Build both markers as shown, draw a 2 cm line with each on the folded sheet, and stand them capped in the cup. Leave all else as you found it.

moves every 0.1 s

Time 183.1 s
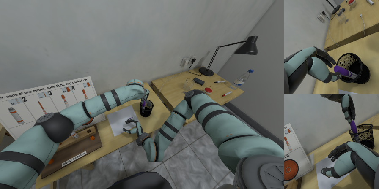C548 R485629306408533522524504597031t513517605i518561605m503561605e562574313 L510614343499600504452503412023t513479604i518443606m504443605e438572278

R461493486502497504500e469508497 L463490480500503499500t500499500
R458497485502497504500e466511494 L456496476499504499500i500499500
R461498486503496503500e468511493 L453499473499505500500
R466499487503496503500e472509494 L453500473499505501500
R475499491 L454499474498505501500
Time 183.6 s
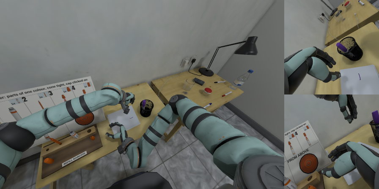C548 R464627299405526517518500598031t513517605i518561605m503561605e546580310 L488612331500600504446504416022t513478604i518444605m504443605e413574270

R485498494501499502500 L454499474498504500500
R494498496 L454499474499504500500
R499499498500499500500 L454499474499505500500
L453499474498505500500
L453499474498505501500
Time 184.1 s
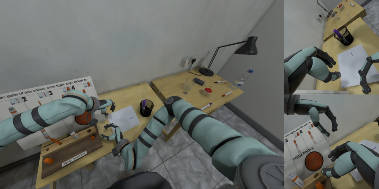C548 R460627298404524516516500599031t513517605i518561605m503561605e543581309 L465612318501600503440503420022t513477604i518444605m504443605e389572252

L454499474499504501500
L454499474499504500500
L454499474498505500500
L454499475499505500500
L454499475499504500500
